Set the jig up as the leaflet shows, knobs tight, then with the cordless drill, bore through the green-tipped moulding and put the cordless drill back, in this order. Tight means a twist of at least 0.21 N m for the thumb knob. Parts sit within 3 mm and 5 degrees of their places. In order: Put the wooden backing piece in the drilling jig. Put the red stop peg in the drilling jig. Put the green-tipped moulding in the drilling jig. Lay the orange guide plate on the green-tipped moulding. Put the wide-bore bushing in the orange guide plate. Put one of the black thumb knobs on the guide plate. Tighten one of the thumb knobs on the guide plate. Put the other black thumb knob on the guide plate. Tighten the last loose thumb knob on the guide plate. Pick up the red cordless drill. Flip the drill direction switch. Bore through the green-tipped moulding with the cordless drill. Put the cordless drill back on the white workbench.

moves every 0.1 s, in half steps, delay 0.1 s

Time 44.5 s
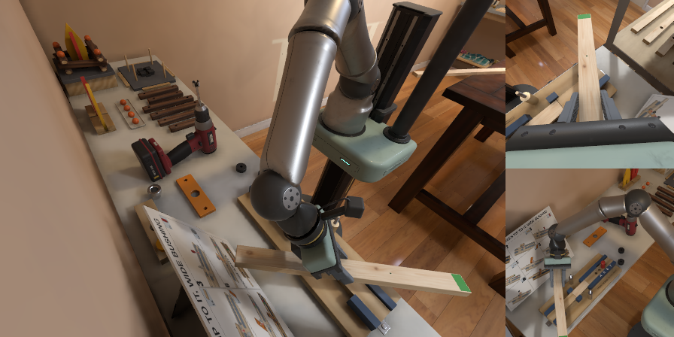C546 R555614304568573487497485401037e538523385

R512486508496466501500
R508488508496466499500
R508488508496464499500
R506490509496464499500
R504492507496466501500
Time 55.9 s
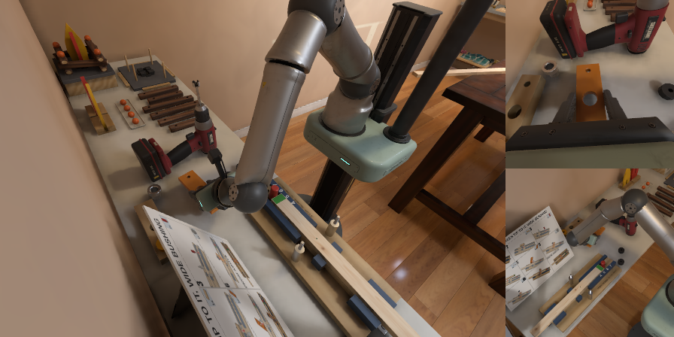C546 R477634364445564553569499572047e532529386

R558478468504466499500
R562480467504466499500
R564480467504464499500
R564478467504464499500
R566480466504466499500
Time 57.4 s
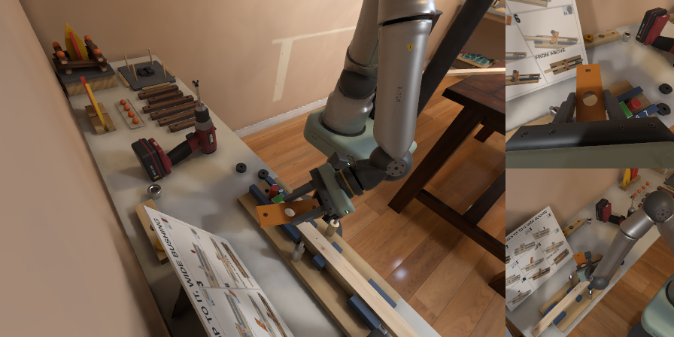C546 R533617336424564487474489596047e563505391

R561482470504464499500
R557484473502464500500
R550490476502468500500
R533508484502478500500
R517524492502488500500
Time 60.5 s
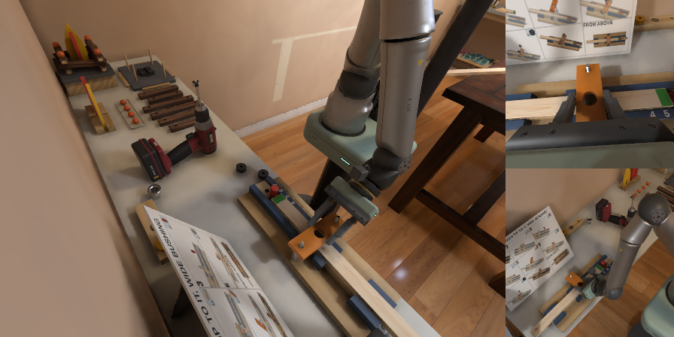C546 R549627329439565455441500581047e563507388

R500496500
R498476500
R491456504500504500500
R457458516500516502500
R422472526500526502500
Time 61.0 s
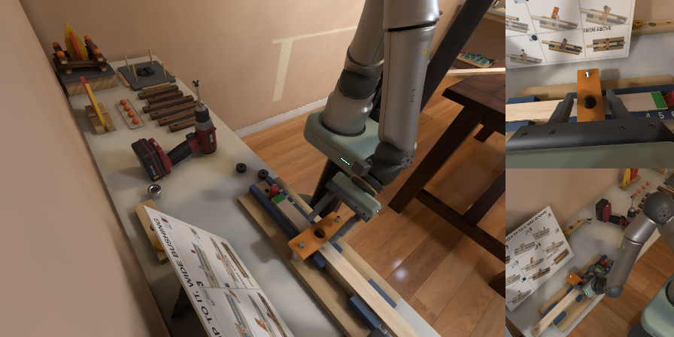C546 R548622329438565456442500582057e566503392

R404484530500530500500
R401492533500530502500
R399498533500532502500
R399502535500532502500
R401504535500534502500
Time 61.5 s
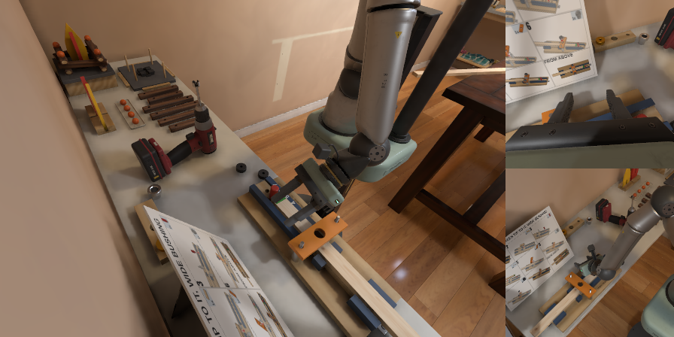C546 R523618337428564475467500594057e561502398

R401508535500534502500e458520497
R403512534500534500500e454524496
R404512536498534500500
R406514536500534502500
R406518536500534502500
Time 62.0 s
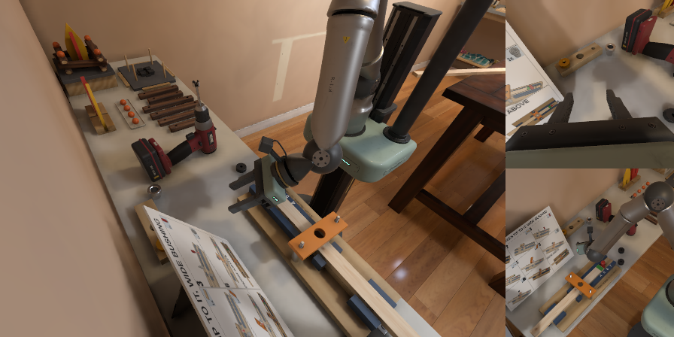C546 R495620347423564500499500600057e550507397

R405520532500534500500
R405518532500532500500
R405518534498530500500
R407518532498530500500
R407516532500530500500
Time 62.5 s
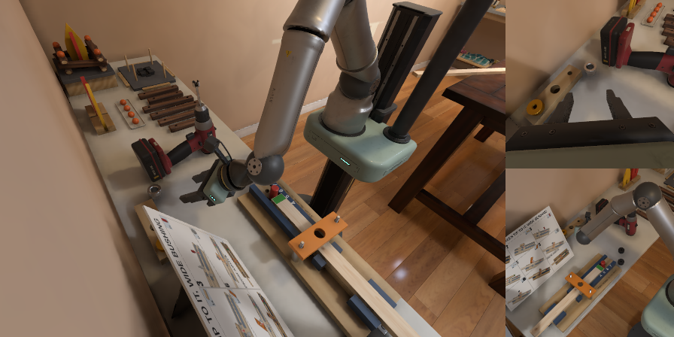C546 R468625356427564524531500595057e537518393

R412516528500528500500e447552500
R430512524500524500500
R450508516500518500500
R475502506
hold
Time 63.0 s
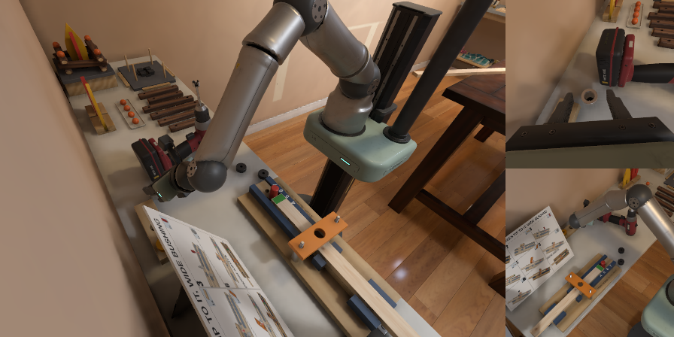C546 R447629363436564541554499584057e525531392

R500500502
hold
R498502500500500500495
R495512503
R489522507500500502497
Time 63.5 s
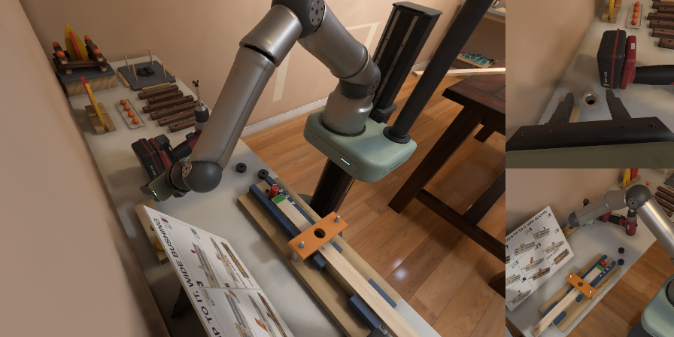C546 R445629364436564542554500584052e524531392

R487528507
R491528506498500500500
R497526503
R498520500
R500512500
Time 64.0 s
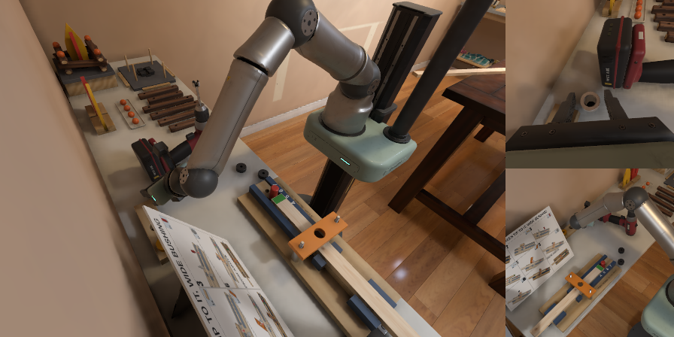C546 R443636365435564542554501584049e522536391

hold
hold
R500500500500500500460
R500500500500500500460
R500500500500500500464
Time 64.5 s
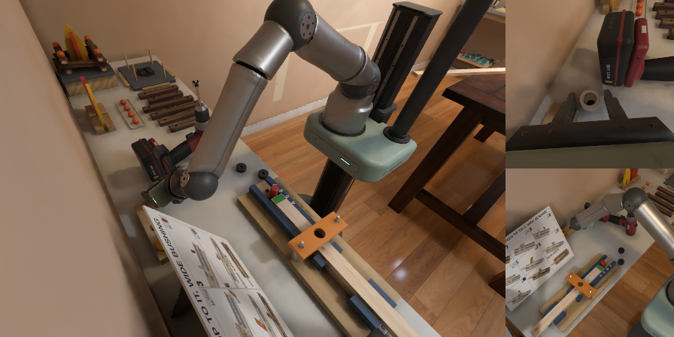C546 R443638365435564541554501584036e521537391

hold
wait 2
R500476500
R505454497
R530450489500490498500
R557458479500482498500
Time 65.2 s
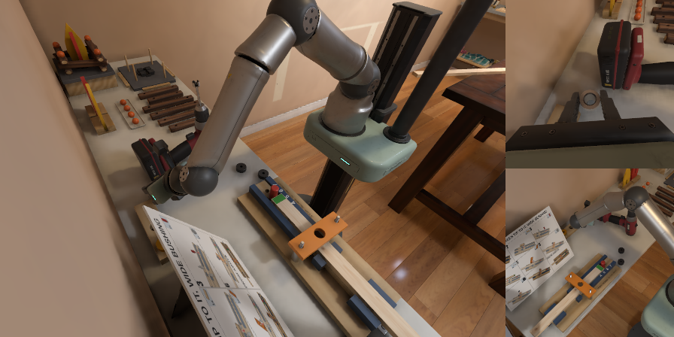C546 R444633365435564541554501584035e523533392

R577466470500478498500
R588476465501476496500e543450511
R592482464501474496500e542454511
R591484467499474496500
R593484466499474496500
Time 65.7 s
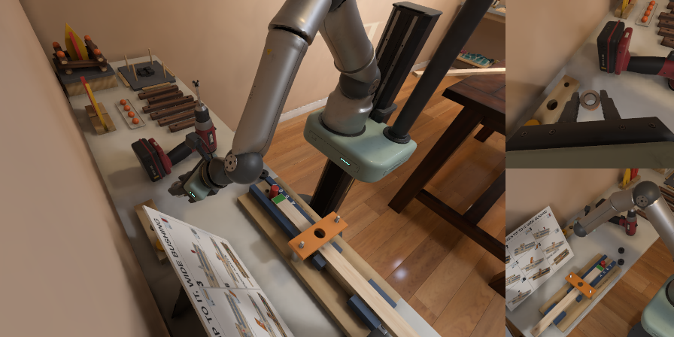C546 R465624357430566526534499594035e535518395

R593484466501474496500
R593486466501474494500
R592486464501474494500
R593484466501474496500
R593486466499472496500
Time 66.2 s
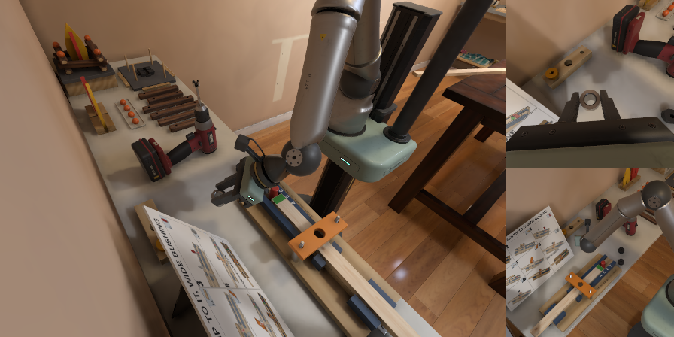C546 R491620348428569507509499600035e548508397

R595486466499472496500
R595486466501474496500
R595486468501476494500
R593486468501476494500
R595486468501476496500e527488508
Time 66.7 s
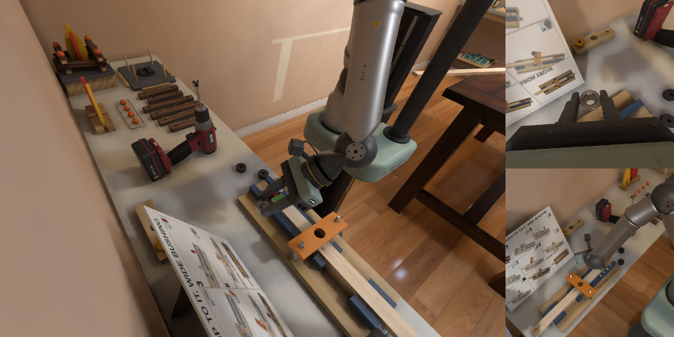C546 R518616339432572489483499599035e560501400

R595486468499478496500
R593486468499476496500
R587490470501476496500
R559508478501484496500
R528526489
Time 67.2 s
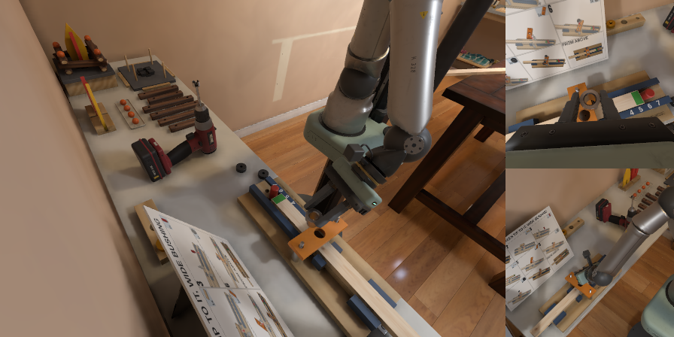C546 R544612330439575474461499592035e568498401

R509522496500498500500
R504506499500498500500
hold
hold
R500508498
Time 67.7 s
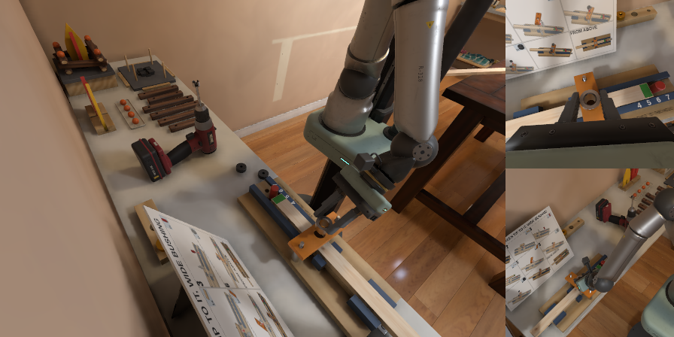C546 R548616329440575472458500591035e567500398

R500514498
R498514498498500500500
R498510500
hold
R500502498
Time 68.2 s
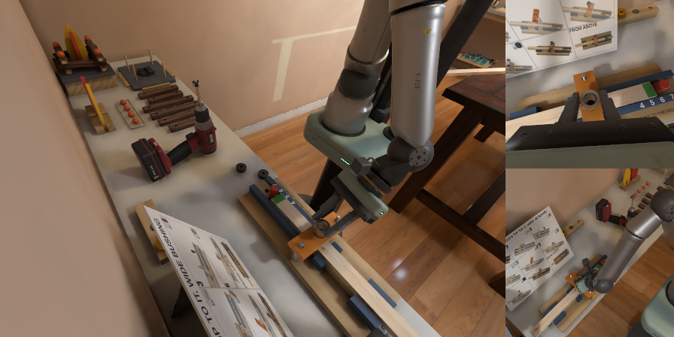C546 R548619329440575472458500591035e566502395

R498502498500500502500
R498502498499500504500
R502504502496500509500
R505504503493500514500
R504508501493500514500
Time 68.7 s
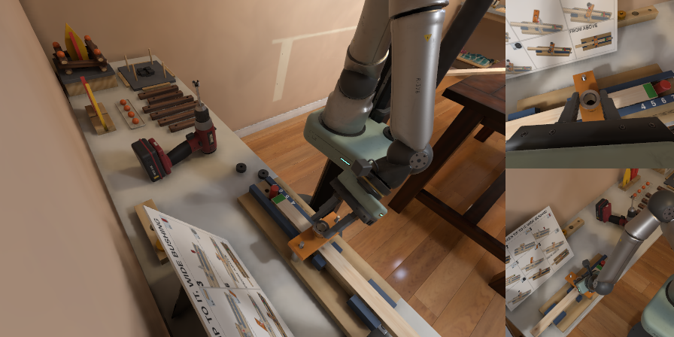C546 R548620329437572471458500591035e566503393

R503510503495500513500
R502512502496500509500
R504514501497500505500
R502512500
R500510500
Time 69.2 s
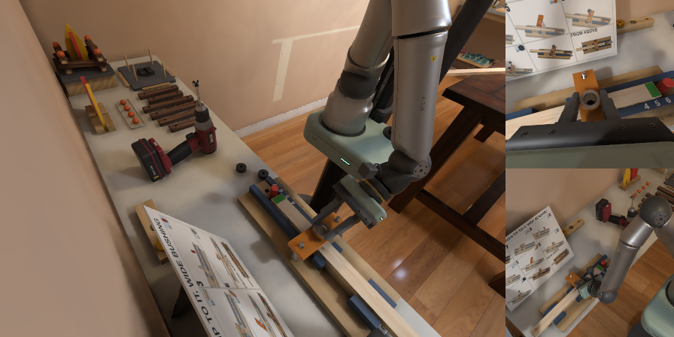C546 R549623329431564467458500591035e567507387

hold
hold
R500502500500500500510
hold
hold
